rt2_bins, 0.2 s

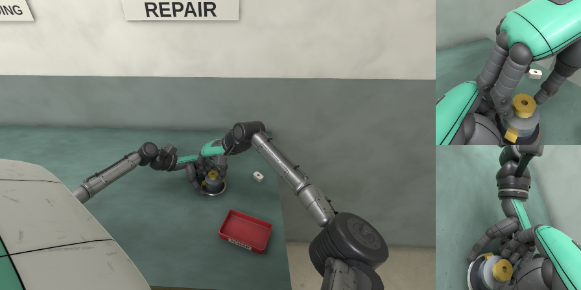R 613 -94 66, 0 -1 -100, 47 88 -1, 36, tips 15 21 124, 24 72 125, 6 72 125, -10 40 66, -22 40 59. L 616 -82 14, -37 -60 -71, -85 52 0, 47, tips 15 -6 124, 15 -91 126, 6 -45 63, -10 -43 56, -22 -42 51. Base. Camera 41 -168 687, 75 8 -66, 8 -100 -2

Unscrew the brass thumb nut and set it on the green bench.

0 128 128 128 128 129 61 159 128 128 128 128 128 128 128 128 128 128 128 128 128 128 128 128 128 128 128 128 128 170 128 128 128 128 128 128 128 128 128 128 128 128 128 128 128 128 128 128
